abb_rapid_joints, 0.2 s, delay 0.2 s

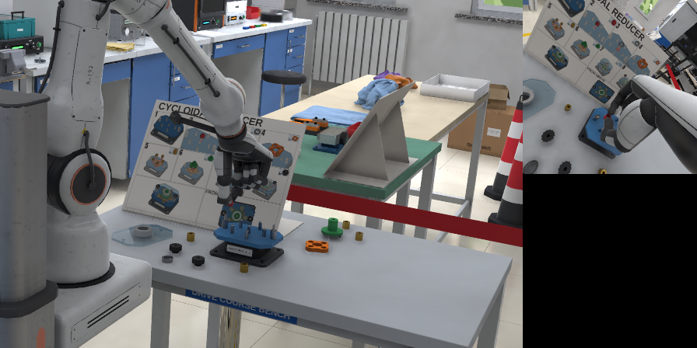R joints 21 1 133 44 20 -70, 537 -105 964, 0 0 -100, 100 1 0, 1, tips 24 49 155, 26 79 158, 9 64 90, -14 61 80, -31 59 73. Torso joints 536. Base. Camera -1169 -852 1565, 89 36 -27, 39 -92 7
MoveAbsJ [20.6,0.7,132.8,43.7,19.9,-69.7], vmax, fine, tool0;
g_MoveTo 1.4;
Set_thumb [24.5,49.0,155.2];
Set_index [25.8,79.5,157.5];
Set_middle [9.4,63.9,89.7];
Set_ring [-14.4,61.2,80.0];
Set_little [-31.4,58.9,72.9];
Set_torso [536.3];
Set_base [0.0,0.0,0.0];

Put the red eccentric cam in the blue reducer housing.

MoveAbsJ [28.7,7.8,125.3,46.3,38.2,-102.1], vmax, fine, tool0;
g_MoveTo 0.0;
Set_thumb [25.6,57.9,151.2];
Set_index [27.2,71.5,153.4];
Set_middle [9.4,63.5,90.5];
Set_ring [-14.5,61.5,79.6];
Set_little [-30.3,58.9,73.4];
Set_base [-0.1,0.1,0.0];
